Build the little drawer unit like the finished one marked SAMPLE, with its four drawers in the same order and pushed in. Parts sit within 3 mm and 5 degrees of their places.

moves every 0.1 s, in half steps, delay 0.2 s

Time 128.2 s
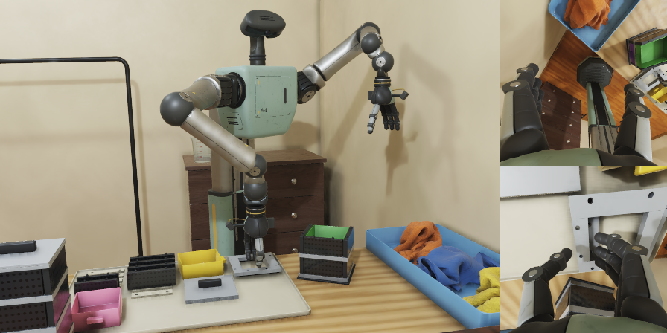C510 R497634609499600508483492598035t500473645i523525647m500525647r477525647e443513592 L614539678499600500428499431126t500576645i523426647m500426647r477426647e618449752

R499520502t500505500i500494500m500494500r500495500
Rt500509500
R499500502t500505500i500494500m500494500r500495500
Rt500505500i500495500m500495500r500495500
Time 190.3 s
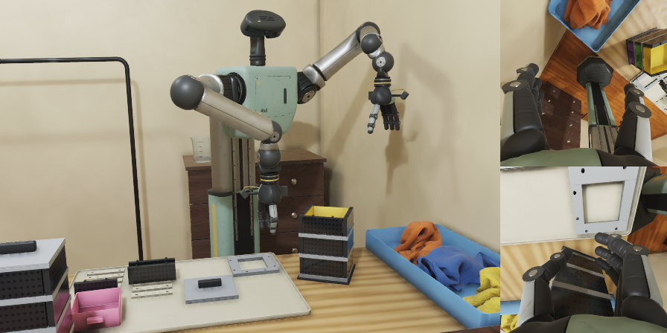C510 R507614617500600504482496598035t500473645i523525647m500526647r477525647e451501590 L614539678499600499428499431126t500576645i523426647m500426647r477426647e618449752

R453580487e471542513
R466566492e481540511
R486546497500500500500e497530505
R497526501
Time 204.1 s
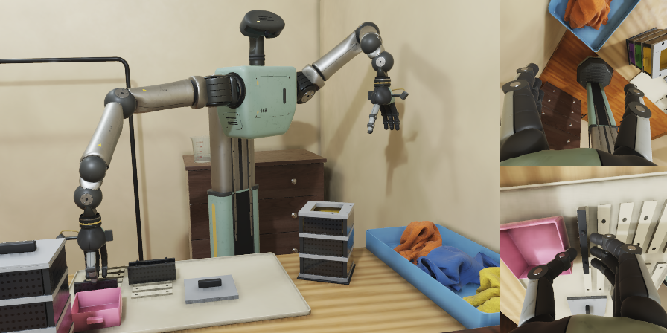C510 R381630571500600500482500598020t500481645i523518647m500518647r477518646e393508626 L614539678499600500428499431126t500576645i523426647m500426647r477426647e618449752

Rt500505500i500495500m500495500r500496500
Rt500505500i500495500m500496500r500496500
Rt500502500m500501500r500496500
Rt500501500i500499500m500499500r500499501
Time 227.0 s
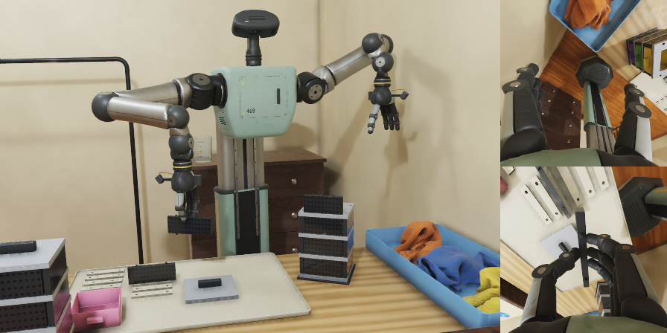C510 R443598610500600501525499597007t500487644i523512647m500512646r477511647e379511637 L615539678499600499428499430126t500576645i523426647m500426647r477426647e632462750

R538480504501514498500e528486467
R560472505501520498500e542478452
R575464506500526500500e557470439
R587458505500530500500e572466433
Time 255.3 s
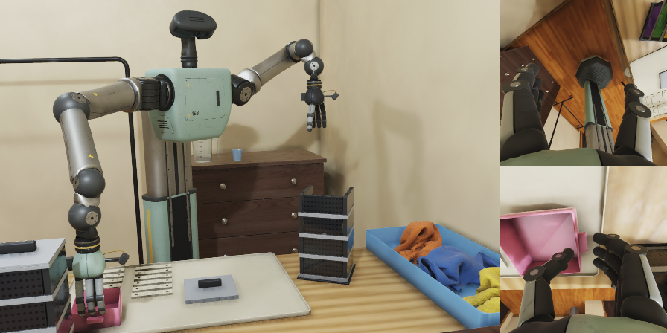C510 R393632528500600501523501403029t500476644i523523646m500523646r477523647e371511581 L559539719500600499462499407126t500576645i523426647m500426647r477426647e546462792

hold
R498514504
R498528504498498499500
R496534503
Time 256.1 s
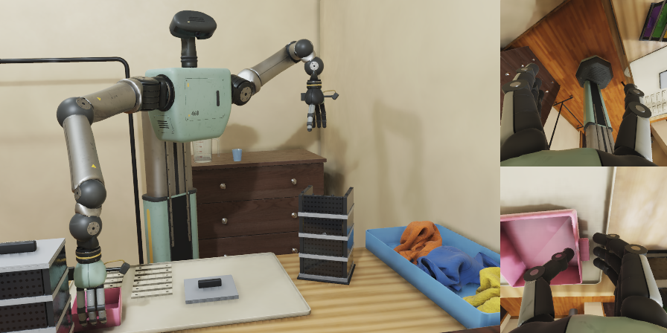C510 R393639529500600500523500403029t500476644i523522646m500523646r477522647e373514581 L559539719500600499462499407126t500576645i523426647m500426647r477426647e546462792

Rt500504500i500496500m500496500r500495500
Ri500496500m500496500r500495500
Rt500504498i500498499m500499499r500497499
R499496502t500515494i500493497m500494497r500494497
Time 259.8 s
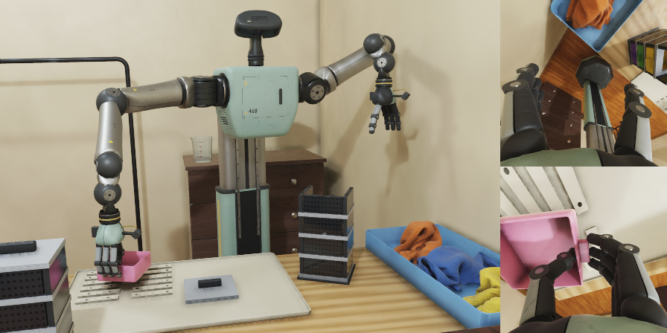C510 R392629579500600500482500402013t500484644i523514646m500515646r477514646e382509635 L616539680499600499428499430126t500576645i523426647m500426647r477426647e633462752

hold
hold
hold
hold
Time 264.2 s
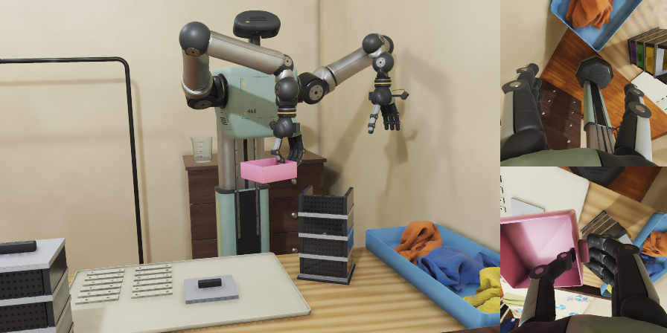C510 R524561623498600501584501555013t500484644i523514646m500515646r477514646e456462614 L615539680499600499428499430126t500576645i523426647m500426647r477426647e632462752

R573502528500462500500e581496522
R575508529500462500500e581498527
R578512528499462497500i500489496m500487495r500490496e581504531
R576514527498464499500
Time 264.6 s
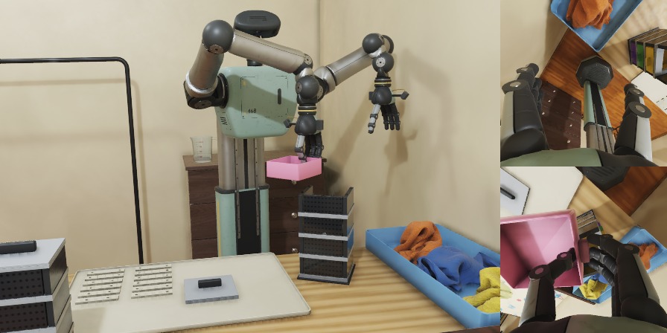C510 R543560630498600500562501578013t500484644i523514646m500515646r477514646e472461618 L615539680499600499428499430126t500576645i523426647m500426647r477426647e632462752

R568514525498466499500
R555516523498472499500
R533522514e538526510
R511526505501496498500
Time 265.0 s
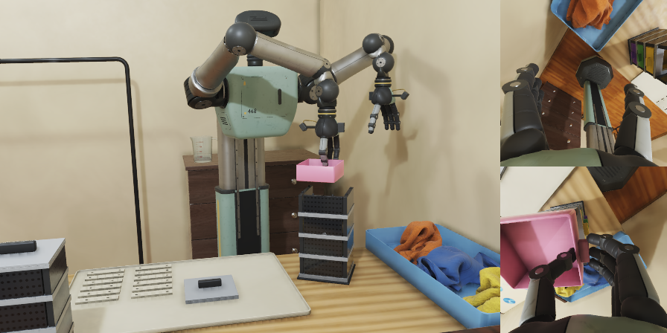C510 R557563635498600499542501591013t500484644i523514646m500515646r477514646e489462624 L616539680499600499428499430126t500576645i523426647m500426647r477426647e632462752

R497518501
hold
hold
hold
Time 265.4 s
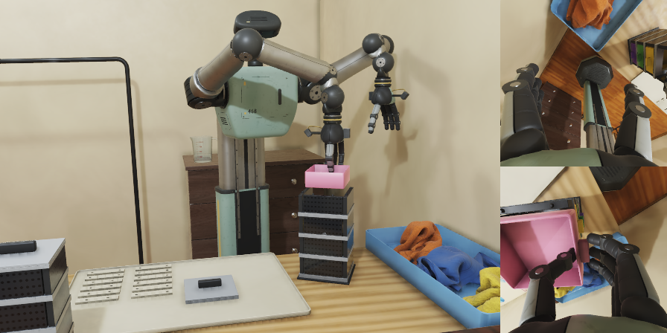C510 R562568636499600500536500593013t500484644i523514646m500515646r477514646e494466625 L615539680499600499428499430126t500576645i523426647m500426647r477426647e632462752

hold
R497498501497500501500
R498504499
R498514499
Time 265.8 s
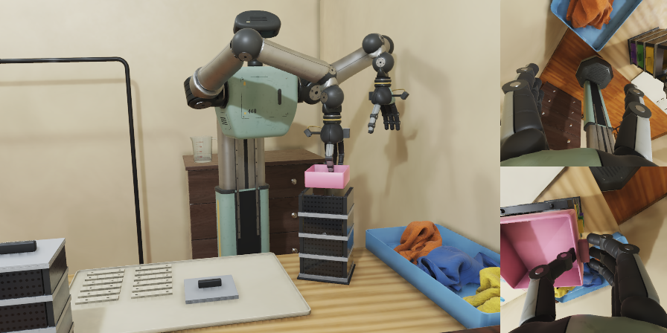C510 R562568637499600500536501593013t500484644i523514646m500515646r477514646e494466625 L616539681499600499428499430126t500576645i523426647m500426647r477426647e632462752

R497522501
R496520503
R497520501
R497520501
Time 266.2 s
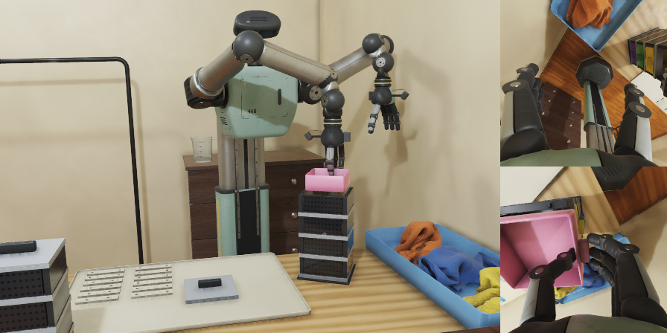C510 R562571636499600499536501593013t500484644i523514646m500515646r477514646e495468625 L615539680499600499428499430126t500576645i523426647m500426647r477426647e632462752

R496528503
R495542502
R496546498
R497542496
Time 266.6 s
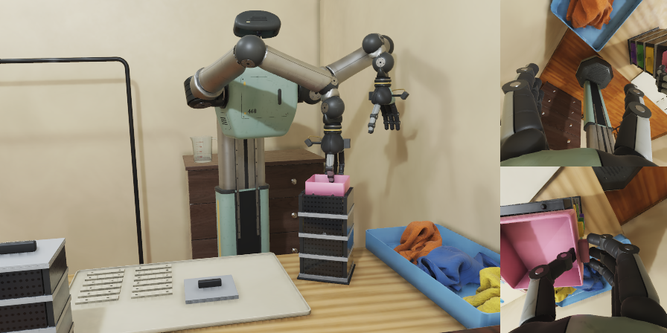C510 R562578637499600499536501593013t500484644i523514646m500515646r477514646e496472624 L615539680499600499428499430126t500576645i523426647m500426647r477426647e632462752

R495528493
R491516491
R492504489
hold
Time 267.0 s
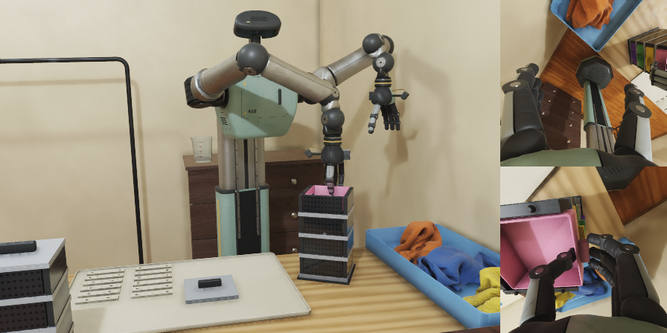C510 R562586635499600499536501593013t500484644i523514646m500515646r477514646e498477623 L616539680499600499428499430126t500576645i523426647m500426647r477426647e632462752

hold
hold
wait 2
R496498500
hold
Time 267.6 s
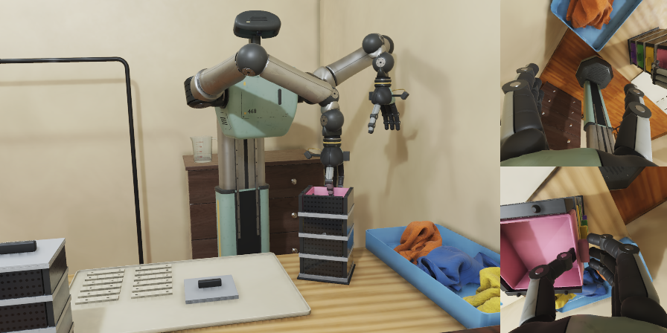C510 R561587634499600499536501593013t500484644i523514646m500515646r477514646e497478622 L616539680499600499428499430126t500576645i523426647m500426647r477426647e632462752

hold
hold
Rt500512495i500494498m500493497r500495498
R496496503t500499500i500499500m500499500r500499500
Ri500501500m500501500r500501500
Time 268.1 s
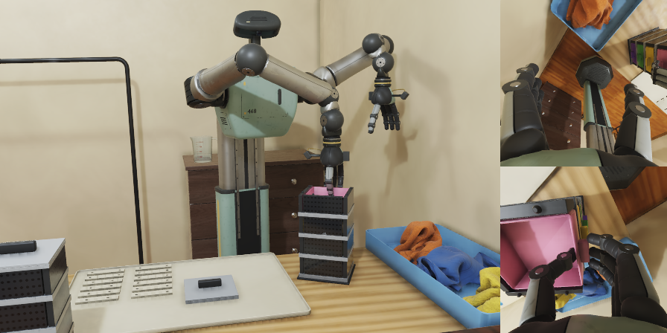C510 R561587634499600499536501593013t500484644i523514646m500515646r477514646e497478622 L615539680499600499428499430126t500576645i523426647m500426647r477426647e632462752

hold
Rt500500499i500501500m500501500r500501500
Ri500502500m500501500r500501500
Rt500496500i500506500m500505500r500506500
Rt500492500i500509500m500508500r500510500
Ri500507500m500507500r500508500
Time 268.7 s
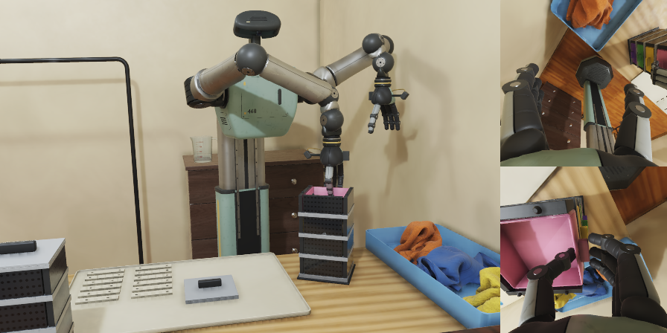C510 R561586634499600499536502593018t500481644i523516646m500517646r477516646e497478622 L615539680499600499428499430126t500576645i523426647m500426647r477426647e632462752

hold
R496492500t500501500i500499500m500499500r500498500
R496476500t500508498i500495499m500495499r500495499
R488458496t500501500i500498500m500498500r500498500
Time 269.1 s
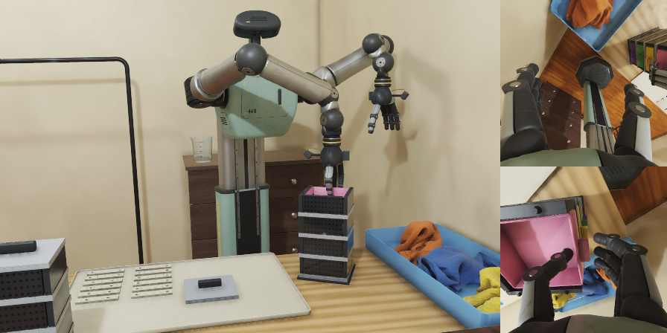C510 R561586634499600499536502593032t500474644i523524646m500524646r477524647e497478622 L615539680499600499428499430126t500576645i523426647m500426647r477426647e632462752

R470444487t500501500r500499500e467458495
R446438478t500507498i500496499m500496499r500496499
R428438469500492500500t500500501i500500501m500500501r500500501
R415452460500486500500t500504500i500498500m500498500r500498500
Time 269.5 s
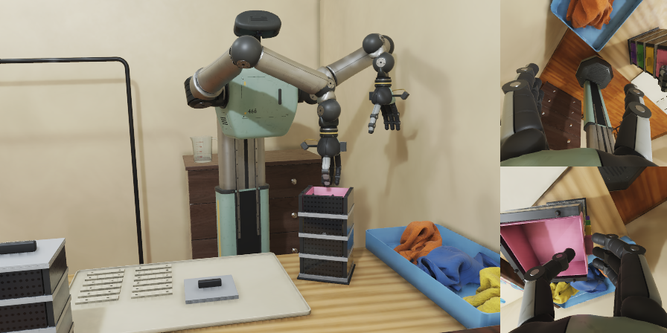C510 R557577632499600498536502593026t500477644i523521646m500521646r477521646e493472622 L616539680499600499428499430126t500576645i523426647m500426647r477426647e632462752

R407480454500482500500t500497502i500502501m500502501r500502501
R401506453502480501500r500501500e412490474
R401522453502480501500e415496478
R405528453500480500500
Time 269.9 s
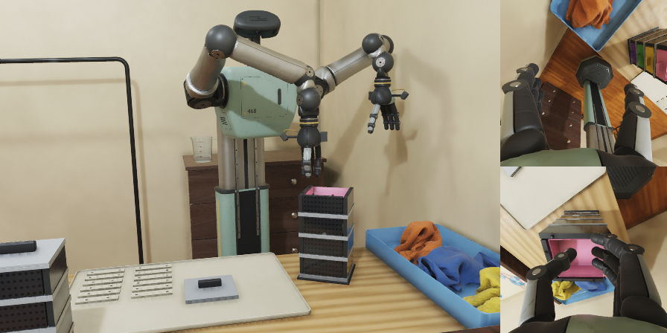C510 R542569624500600498528502596022t500480644i523520646m500520646r477520647e475464616 L615539680499600499428499430126t500576645i523426647m500426647r477426647e632462752

R404530454500480500500t500499500
R402530454500482500500
R402530454500482500500
R402534454502480501500e412538488
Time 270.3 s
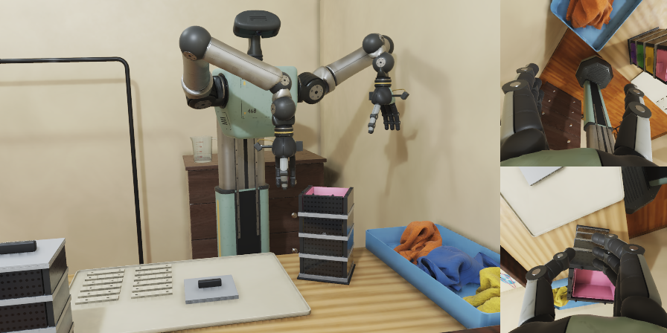C510 R518576613500600499511501599026t500478645i523521647m500521647r477521647e456465612 L616539680499600499428499430126t500576645i523426647m500426647r477426647e632462752

R406540455502480501500e411560487
R410550457499480502500e416570489
R417560461499480502500e427566495
R425570462500482500500e438572498
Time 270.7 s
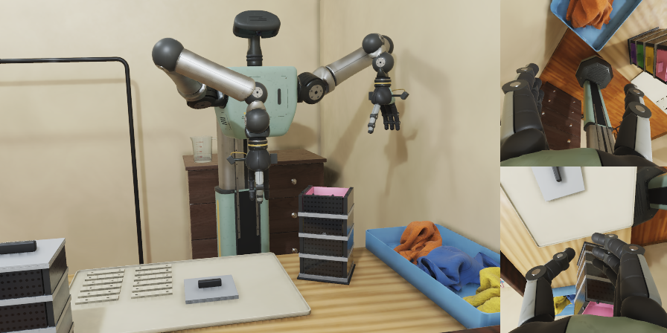C510 R501583604500600501499500600026t500477645i523521647m500521647r477521647e436473609 L615539681499600499428499430126t500576645i523426647m500426647r477426647e632462753

R430576465500486500500e448570501
R433582469498490499500e453572505
R435582470e465566507
R436584471e469566509
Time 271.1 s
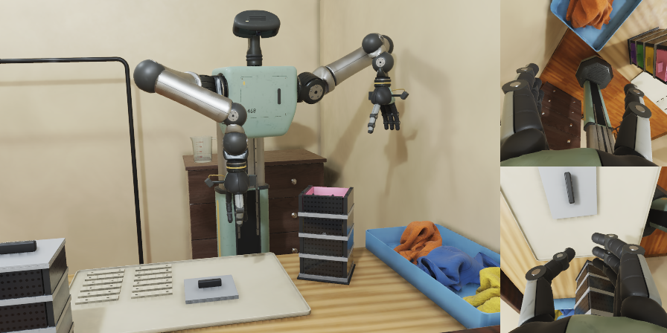C510 R482600594500600501485499599026t500477645i523521647m500521647r477521647e421488609 L615539680499600499428499430126t500576645i523426647m500426647r477426647e632462753

R436582471e473558509
R438580471e483548507
R444576474499500502500e490540506
R456566480e498544504
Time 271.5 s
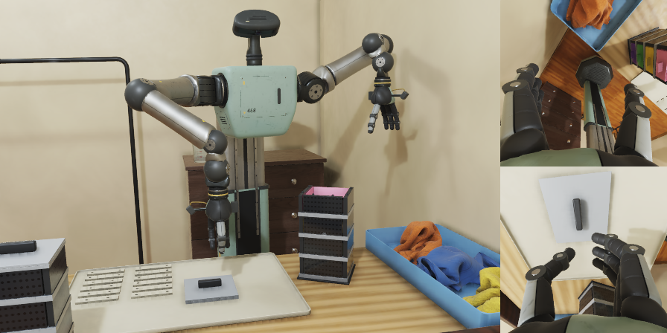C510 R469618588501600501484500599026t500477645i523521647m500521647r477521647e413502611 L615539680499600499428499430126t500576645i523426647m500426647r477426647e632461753

R476550490e497540505
R493534496e504526502
R499516502e504514500
Re503500499
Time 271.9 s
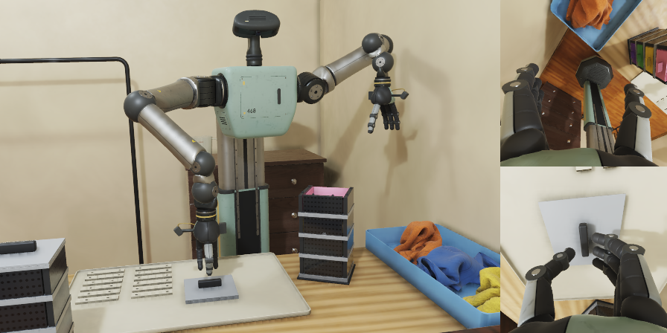C510 R461632584500600501484499599026t500477645i523521647m500521647r477521647e411511612 L615539680499600499428499430126t500576645i523426647m500426647r477426647e632462753

R499498502
hold
R501502503
R503510504501500498500
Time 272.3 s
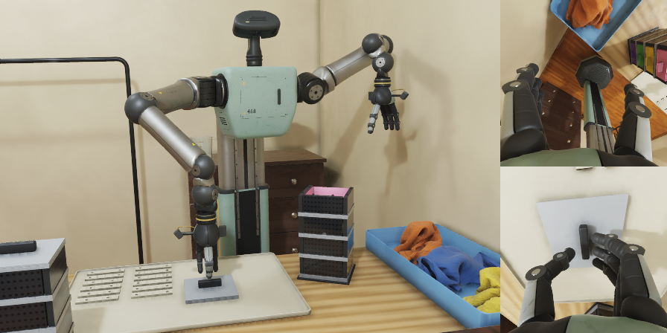C510 R461633584500600500484500599026t500477645i523521647m500521647r477521647e412512612 L615539680499600499428499430126t500576645i523426647m500426647r477426647e632462753

R503520504
R501526503
R501528503
R501524503
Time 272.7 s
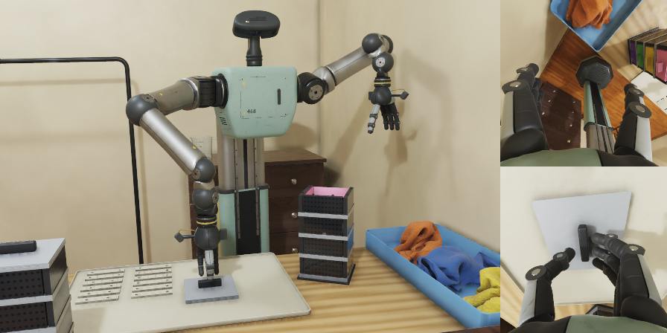C510 R462636584501600501483499599026t500477645i523521647m500521647r477521647e413514612 L615539680499600499428499430126t500576645i523426647m500426647r477426647e632462753

R499518502t500503500i500497500m500497500r500497500
R499508502t500505500i500495500m500494500r500495500
R498504504t500505500i500495500m500494500
R499500502t500505500i500495500m500495500r500495500
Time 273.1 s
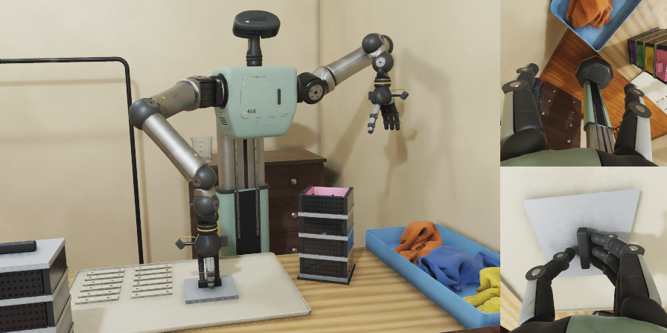C510 R462641584501600501483499599024t500478645i523520647m500520647r477520647e415517612 L615539680499600499428499430126t500576645i523426647m500426647r477426647e632462753

Rt500505500i500495500m500495500r500495500
Rt500505500i500495500m500495500r500495500
Rt500504498i500498499m500498499r500498499
Rt500513494i500494497m500494497r500494497
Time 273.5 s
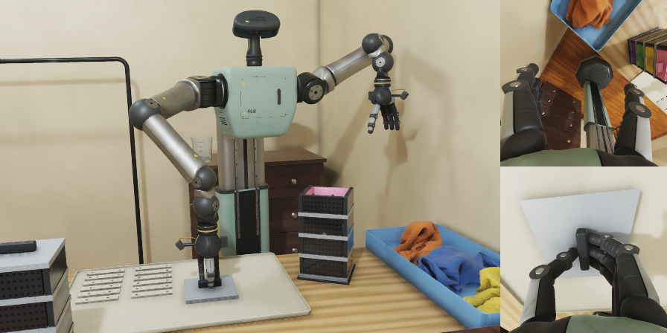C510 R462642584501600501483499599014t500483645i523515647m500515647r477515647e415517612 L615539680499600499428499430126t500576645i523426647m500426647r477426647e632462753

Rt500521489i500490495m500490495r500490495
Rt500519491r500491496
Rt500520490i500490496m500490496r500490496
Rt500521490i500489496m500489496
Rt500521489r500489496
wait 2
R499486502
R499470502
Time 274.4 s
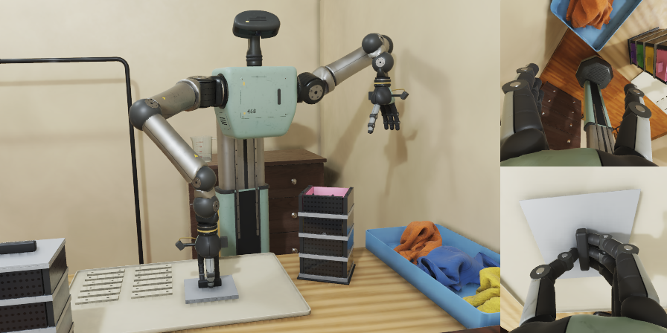C510 R462642584501600501483499599010t500485644i523513646m500513646r477514646e415517612 L615539680499600499428499430126t500576645i523426647m500426647r477426647e632462753

R502462501
R501464503i500488495m500488495r500488495
R499474502
R499488502
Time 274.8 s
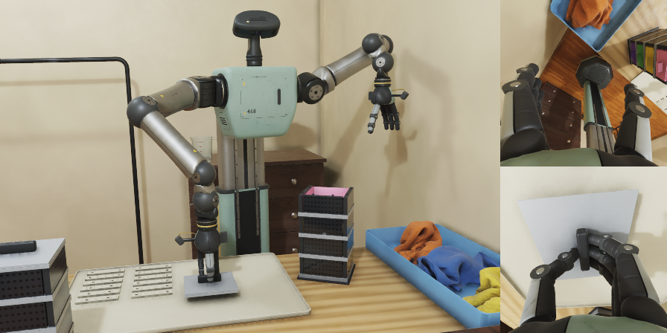C510 R462637584501600501483500599010t500486644i523514646m500514646r477514646e413515612 L615539680499600499428499430126t500576645i523426647m500426647r477426647e632462753

hold
hold
R503482504
R511462505
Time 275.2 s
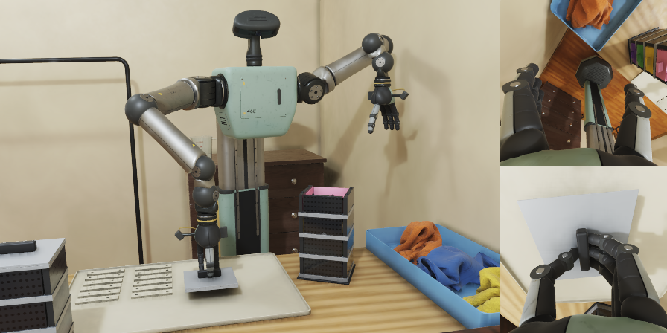C510 R462634584501600501484499599010t500486644i523514646m500514646r477514646e412513612 L615539680499600499428499430126t500576645i523426647m500426647r477426647e632462753

R529440510
R543426517e511464492
R553416520e516460490
R557410520e521460488
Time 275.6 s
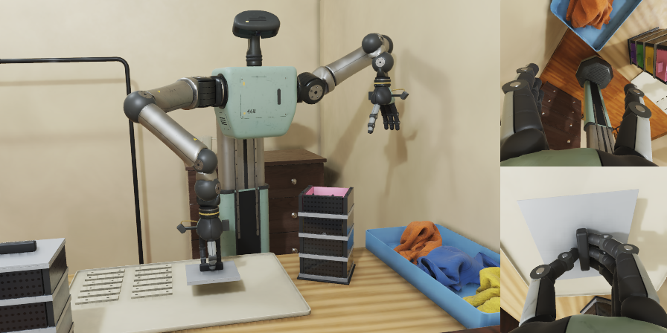C510 R464629585501600501484500599010t500486644i523514646m500514646r477514646e411510612 L615539680499600499428499430126t500576645i523426647m500426647r477426647e632462753

R557410520e525460486
R555408519
R557408520
R556410521e537450489
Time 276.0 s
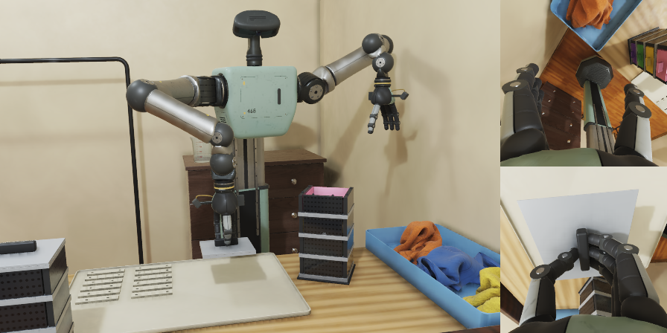C510 R475611588501600500483500599010t500486644i523514646m500514646r477514646e415502610 L615539680499600499428499430126t500576645i523426647m500426647r477426647e632462752

R556410521502506501500e547436490
R557410520502514501500e552426495
R562412520503518499500e558420500
R564418523503518499500e561428504
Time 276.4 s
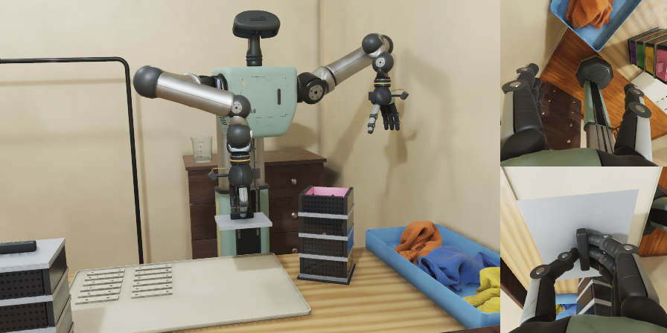C510 R489590593500600501485499599010t500486644i523514646m500514646r477514646e422491608 L615539680499600499428499430126t500576645i523426647m500426647r477426647e632462753

R572424525502520501500e567436504
R576430527502520501500e577442507
R581434527503520499500e575450511
R582440528503520499500e577450516
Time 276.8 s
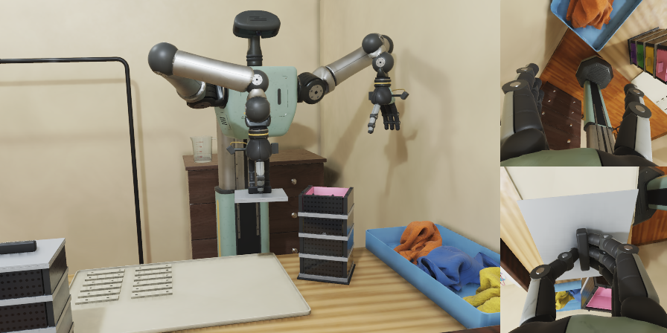C510 R503572597500600502499498600010t500486644i523514646m500514646r477514646e435475609 L615539680499600499428499430126t500576645i523426647m500426647r477426647e632462753

R588458530503520499500e582464514
R592478530503520499500e589488509
R596500532503520499500e593510506
R598512531503520499500e597520508
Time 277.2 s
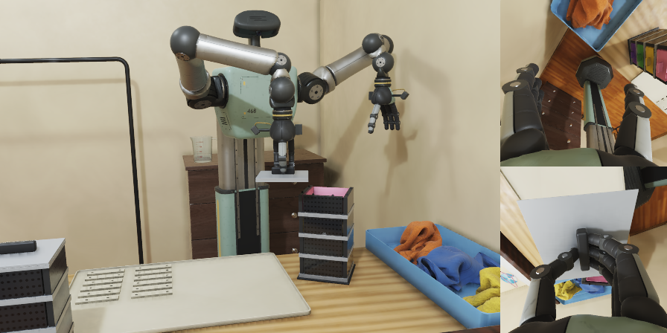C510 R519561602500600503513497599010t500486644i523514646m500514646r477514646e451464612 L615539680499600499428499430126t500576645i523426647m500426647r477426647e632462753

R596518532501518498500e595524512
R591516532501518498500e590526516
R576516527501512498500e576524518
R553516520t500520491i500487495m500487495e557522515
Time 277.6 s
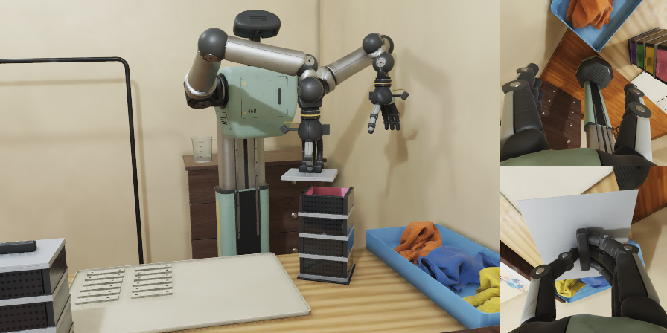C510 R544562609501600505529495596010t500486644i523514646m500514646r477514646e472467614 L616539680499600499428499430126t500576645i523426647m500426647r477426647e632462753

R526522511e536518509
R507526504
R497516501
R496504500
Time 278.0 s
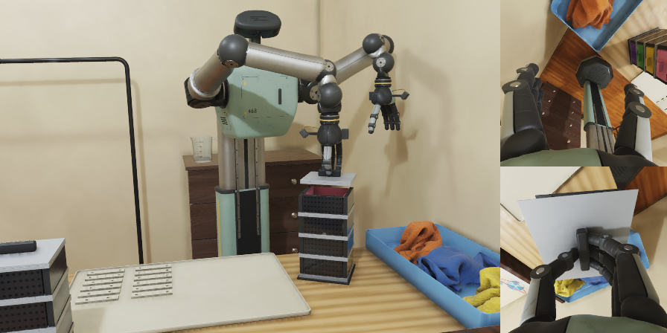C510 R557567614501600506534494594010t500486644i523514646m500514646r477514646e484472617 L616539681499600499428499430126t500576645i523426647m500426647r477426647e632462753

hold
hold
hold
Rt500519491i500488495m500488495
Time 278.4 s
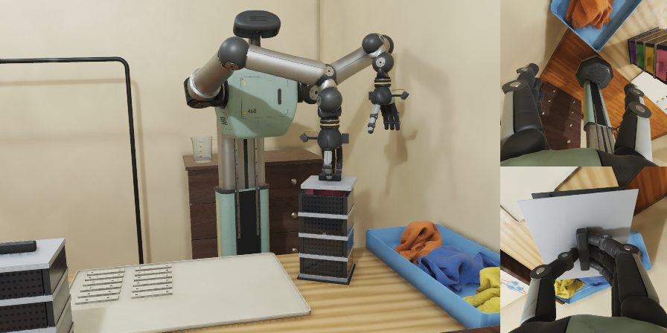C510 R557570613501600506534494594010t500486644i523513646m500513646r477514646e484473617 L615539680499600499428499430126t500576645i523426647m500426647r477426647e632462753

hold
R495496502
hold
hold
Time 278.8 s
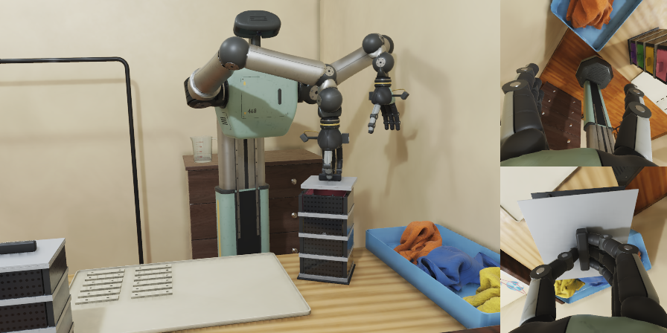C510 R557569614501600506534494594010t500486644i523513646m500513646r477514646e484473617 L616539680499600499428499430126t500576645i523426647m500426647r477426647e632462753

hold
R492504503
R487510504
R484512505499502497500
R487508504
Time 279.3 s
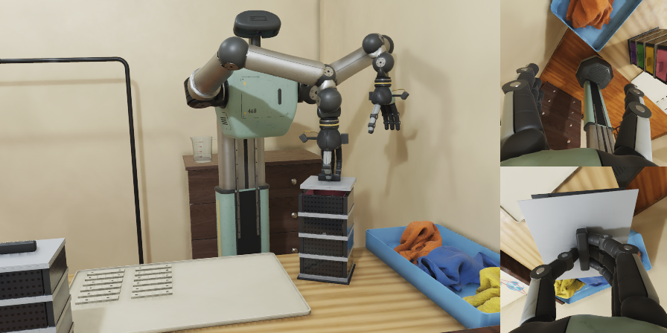C510 R556570614501600506534494594010t500486644i523513646m500513646r477514646e484473616 L616539680499600499428499430126t500576645i523426647m500426647r477426647e632462753

R491510504
R496510503
R497512501
R497510501
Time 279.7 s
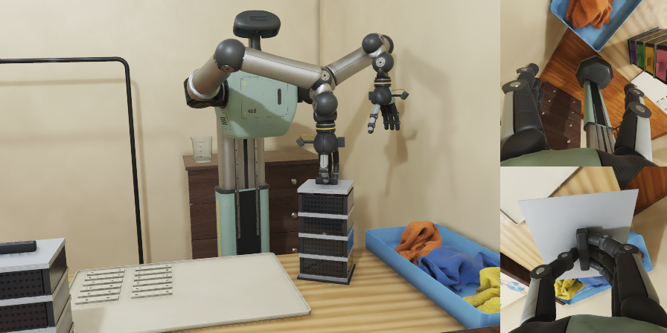C510 R554573615503600505535494594010t500486644i523513646m500513646r477514646e482475615 L615539680499600499428499430126t500576645i523426647m500426647r477426647e632462753

hold
R496500500
hold
hold
